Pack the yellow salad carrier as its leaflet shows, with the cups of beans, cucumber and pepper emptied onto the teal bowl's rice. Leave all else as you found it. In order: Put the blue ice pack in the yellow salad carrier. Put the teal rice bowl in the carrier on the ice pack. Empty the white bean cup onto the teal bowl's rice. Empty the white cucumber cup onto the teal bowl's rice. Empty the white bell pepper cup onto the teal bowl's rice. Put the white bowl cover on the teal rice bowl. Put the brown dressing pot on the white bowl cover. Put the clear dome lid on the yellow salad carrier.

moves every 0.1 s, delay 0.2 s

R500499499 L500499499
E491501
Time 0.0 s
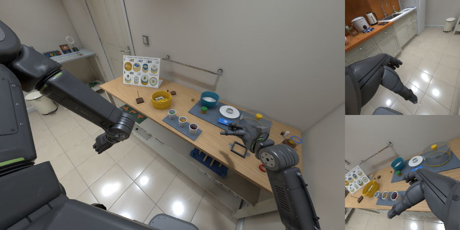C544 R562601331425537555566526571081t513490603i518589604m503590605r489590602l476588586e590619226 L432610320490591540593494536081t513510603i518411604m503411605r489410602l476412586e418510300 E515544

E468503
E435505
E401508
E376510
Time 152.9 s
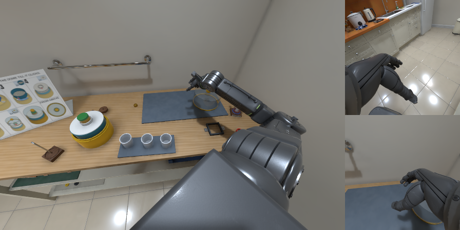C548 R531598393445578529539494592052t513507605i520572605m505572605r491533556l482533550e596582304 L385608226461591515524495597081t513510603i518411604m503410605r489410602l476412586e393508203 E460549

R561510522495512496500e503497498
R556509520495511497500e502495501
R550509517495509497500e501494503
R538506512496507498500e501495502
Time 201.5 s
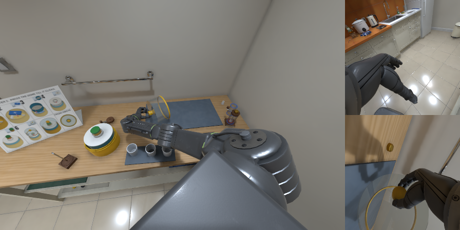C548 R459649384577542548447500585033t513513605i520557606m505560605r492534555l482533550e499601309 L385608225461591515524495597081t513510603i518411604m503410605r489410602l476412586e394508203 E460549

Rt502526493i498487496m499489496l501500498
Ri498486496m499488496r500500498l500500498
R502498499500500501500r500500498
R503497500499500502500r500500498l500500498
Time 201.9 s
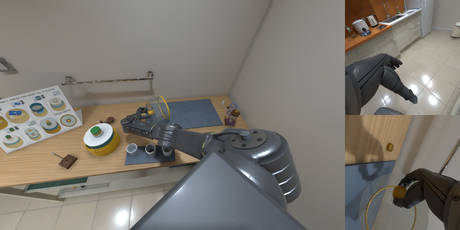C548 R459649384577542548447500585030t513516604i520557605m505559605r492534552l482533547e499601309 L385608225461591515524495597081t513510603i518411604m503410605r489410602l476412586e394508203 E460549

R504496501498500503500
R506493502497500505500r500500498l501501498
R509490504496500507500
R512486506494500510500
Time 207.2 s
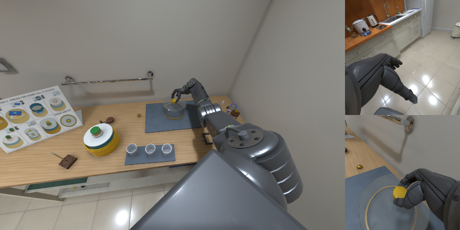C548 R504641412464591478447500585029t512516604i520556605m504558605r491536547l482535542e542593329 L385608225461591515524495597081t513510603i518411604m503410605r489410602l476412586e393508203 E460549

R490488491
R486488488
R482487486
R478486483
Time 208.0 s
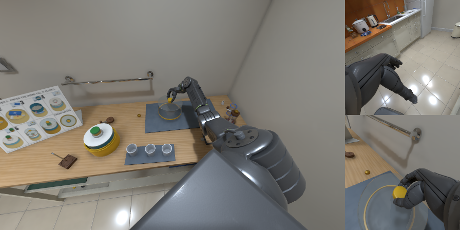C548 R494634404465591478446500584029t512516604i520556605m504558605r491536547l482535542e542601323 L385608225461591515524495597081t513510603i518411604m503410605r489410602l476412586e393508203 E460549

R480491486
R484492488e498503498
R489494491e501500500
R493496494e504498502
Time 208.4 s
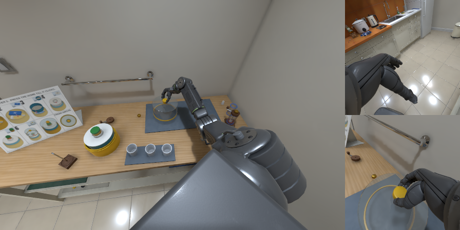C548 R486631399466591478446500584029t512516604i520556605m504558605r491536547l482535542e540604321 L385608225461591515524495597081t513510603i518411604m503410605r489410602l476412586e393508203 E460549

R496497496e503497502
Re501498502
R500498498500499501500
hold
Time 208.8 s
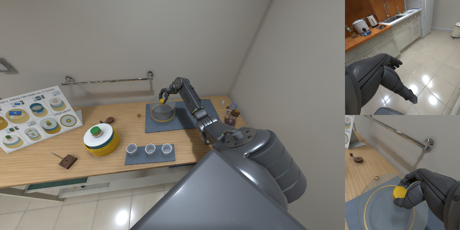C548 R483630398465591477446500584029t512516604i520556605m504558605r491536547l482535542e541603321 L385608225461591515524495597081t513510603i518411604m503410605r489410602l476412586e393508203 E460549

hold
hold
R499498499
R496497498
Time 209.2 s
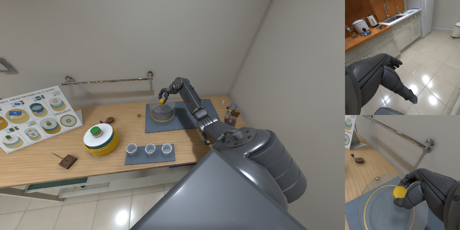C548 R483630397465591477445500583029t512516604i520556605m504558605r491536547l482535542e542603321 L385608225461591515524495597081t513510603i518411604m503410605r489410602l476412586e393508203 E460549

R490495495500500499500
R485492493500499499500
R479490491
R473487490501498500500
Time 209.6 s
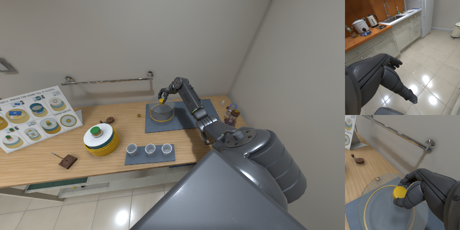C548 R481629397466591477445500583029t512516604i520556605m504558605r491536547l482535542e540603321 L385608225461591515524495597081t513510603i518411604m503410605r489410602l476412586e393508203 E460549

R466485487501498500500e488495505
R461483485501498499500e487493507
R457482483501498499500
R454480483501497499500
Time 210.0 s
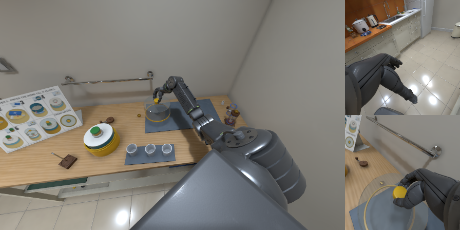C548 R471625393467591477443500582029t512516604i520556605m504558605r491536547l482535542e536602323 L385608225461591515524495597081t513510603i518411604m503410605r489410602l476412586e393508203 E460549

R452480482501497500500
R452479482501497499500
R452479482501497499500
R452478482501497499500
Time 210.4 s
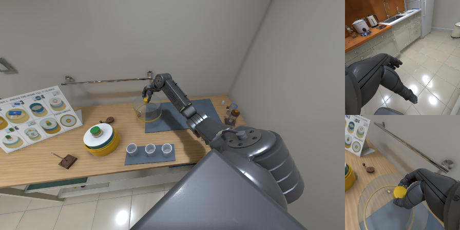C548 R452618387469592477440500580029t512516604i520556605m504558605r491536547l482535542e527599324 L385608225461591515524495597081t513510603i518411604m503410605r489410602l476412586e393508203 E460549

R453477483501497500500
R454476483501497500500
R456474483
R457474483500498500500e469475502
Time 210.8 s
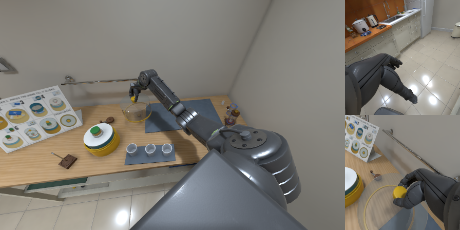C548 R437612382471593477438500578029t512516604i520556605m504558605r491536547l482535542e515594324 L385608225461591515524495597081t513510603i518411604m503410605r489410602l476412586e393508203 E460549

R459475481500498500500t504536486m500483492e475473504
R461477479500498500500e479472506
R463480475e483475505
R465483472500499500500e484478503
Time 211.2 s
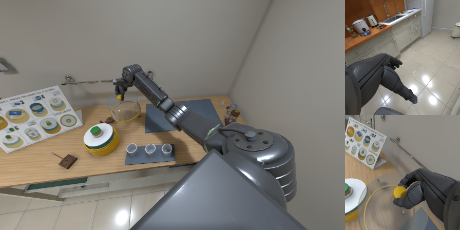C548 R422604376472593476435500576029t512516604i520556605m504558605r491536547l482535542e506586326 L385608225461591515524495597081t513510603i518411604m503410605r489410602l476412586e394508203 E460549

R467487467e486482501
R468491464e487484499
R469495460500499501500e487486498
R470499458e485491494
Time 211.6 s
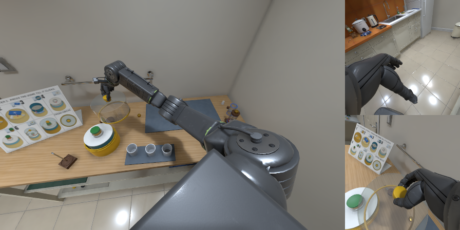C548 R409598366473593476435501576029t512516604i520556605m505558605r491536547l482535542e501579326 L385607225461591515524495597081t513510603i518411604m503410605r489410602l476412586e394508202 E460549

R472502458
R475505461
R478508466
R482511472
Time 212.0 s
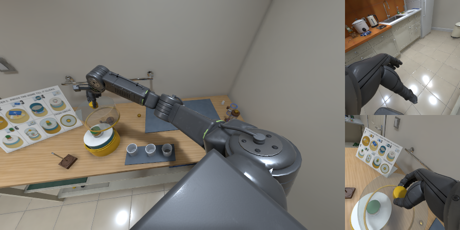C548 R397598350472593476434500575029t512516604i520556605m505558605r491536547l482535542e495577323 L385608225461591515524495597081t513510603i518411604m503410605r489410602l476412586e394508203 E460549

R487513478
R491514483
R495515489500499500500
R498514494
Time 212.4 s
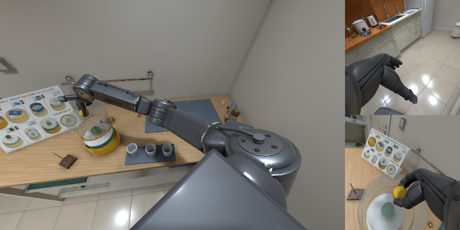C548 R391602342472593476434500575029t512516604i520556605m505558605r491536547l482535542e491579319 L385608225461591515524494597081t513510603i518411604m503410605r489410602l476412586e394508203 E460549

R500512497
R501509499
R502506499
hold
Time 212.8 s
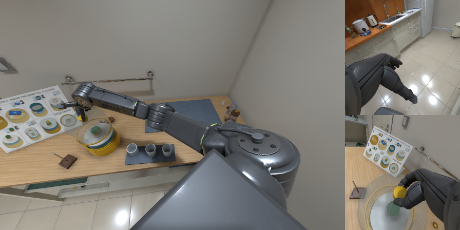C548 R389608340473593475433500575029t512516604i520556605m505558605r491536547l482535542e491581318 L385608225461591515524495597081t513510603i518411604m503410605r489410602l476412586e394508203 E460549

hold
R502499500
hold
hold
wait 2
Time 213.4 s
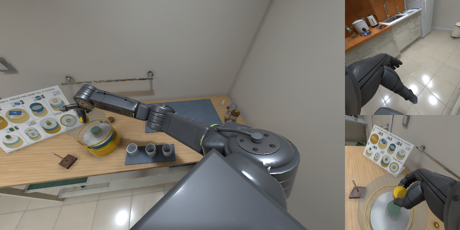C548 R389609340473593475433500575029t512516604i520556605m505558605r491536547l482535542e491581317 L385608225461591515524495597081t513510603i518411604m503410605r489410602l476412586e394508203 E460549

hold
R503498501
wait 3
R503500500
R503502500
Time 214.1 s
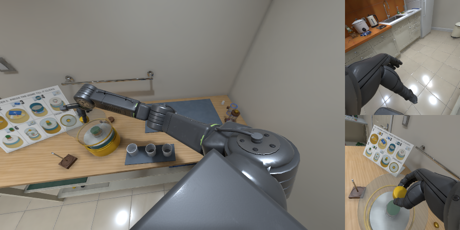C548 R390609340473593475433500575029t512516604i520556605m505558605r491536547l482535542e491581317 L385608225461591515524495597081t513510603i518411604m503410605r489410602l476412586e394508203 E460549

R504507500
R504511500
R504516500
R503520500
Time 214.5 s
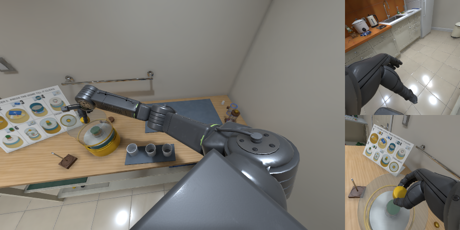C548 R390611340473593475433500575029t512516604i520556605m505558605r491536547l482535542e491583317 L385608225461591515524494597081t513510603i518411604m503410605r489410602l476412586e394508203 E460549

R502521500
R501519500
R501517499
R501515499
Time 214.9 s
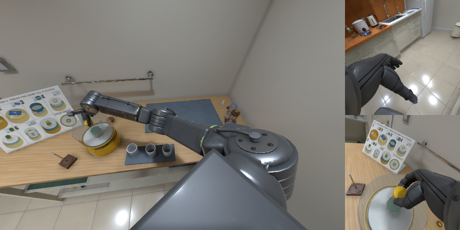C548 R390620341473593475433500575029t512516604i520556605m505558605r491536547l482535542e492585316 L385608225461591515524495597081t513510603i518411604m503410605r489410602l476412586e394508203 E460549

R502513499
R502512500
R502512500
R502512500
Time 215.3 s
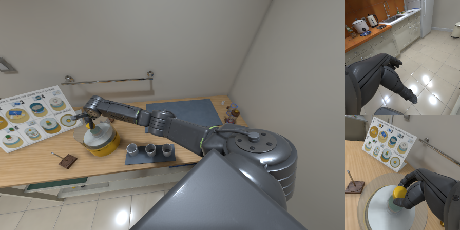C548 R390624340473593475433500575029t512516604i520556605m505558605r491536547l482535542e491587314 L385608225461591515524494597081t513510603i518411604m503410605r489410602l476412586e394508203 E460549

R503514500
R503517501
R502518501m500484494
R502519501
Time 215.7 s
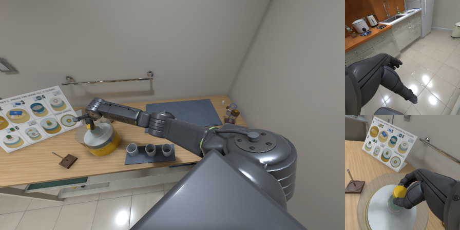C548 R389626341471593476433499574029t514516604i520557605m505558604r491536547l482535542e490587315 L385608226461591515524494597081t513510603i518411604m503410605r489410602l476412586e393508204 E460549

R502518501499501498500
hold
hold
hold
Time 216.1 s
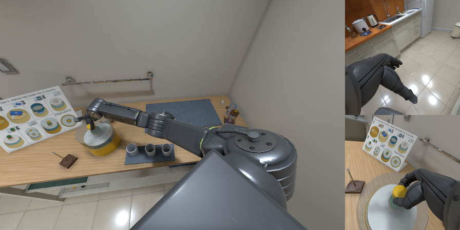C548 R389626342471593475433499574029t515516604i521557605m506558604r491536547l482535542e489587315 L384608226461591515524494597081t513510603i518411604m503410605r489410602l476412586e392508205 E460549

R502516501
R502514501
R502510501
R502505500
R502501500
R502497500e502497503
